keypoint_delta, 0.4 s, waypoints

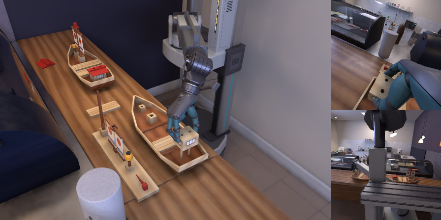R 69 632 720, 20 94 -26, -83 3 -55, 59, tips 15 9 122, 23 83 123, 7 83 123, -8 29 64, -17 31 57. Base. Camera 787, 0 60 80, 100 0 0

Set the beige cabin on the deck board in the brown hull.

R499508501489501491514500507t501517498i500492500m500491498r500500500l501500501 B500500500
